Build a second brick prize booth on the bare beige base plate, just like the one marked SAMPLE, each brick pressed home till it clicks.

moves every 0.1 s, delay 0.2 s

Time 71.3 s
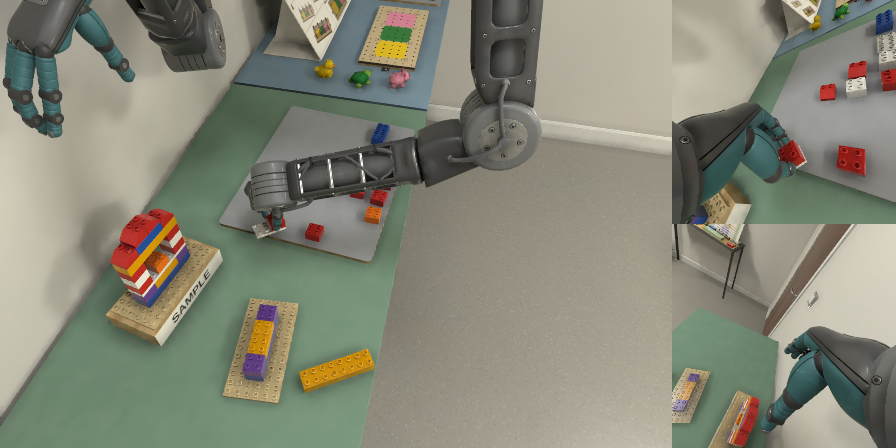C550 R423582367500600500454500411096t515488623i521606624m504606625r487607622e434606441 L463683409500600500544500410025t515474624i522434625m504434625r490457555e555603380

L500493468500482500500
L501494469500481501500
L501495468500481501500t504460482
L500495468500482500500
L499495469500482500500
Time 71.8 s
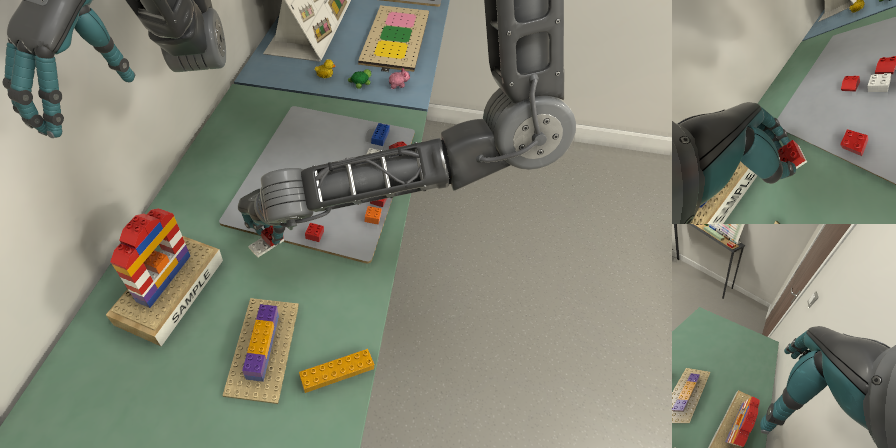C550 R423582367500600500454500411096t515488623i521606624m504606625r487607622e434606441 L464679394499600500567500426025t515474624i522434625m504434625r490457555e562601379

L500495469500482500500
L501496468499482500500e508499506
L500496468499482500500
L499495469500481500500
L500496467500481500500
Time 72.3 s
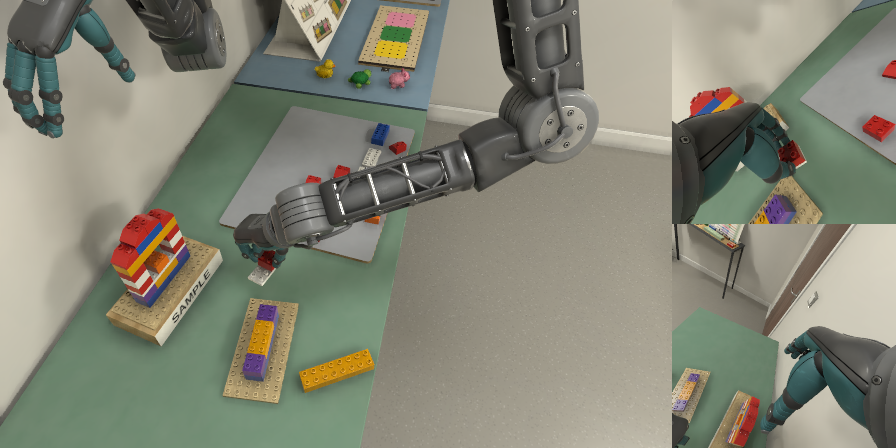C550 R424582367500600500454500411096t515488623i521606624m504606625r487607622e434606441 L464676377500600500588500452025t514474624i522434625m504434625r490457555e567599380

L501498466499483501500
L500504470499487500500
L500509475500492500500
L499511485t503461482
L500510494
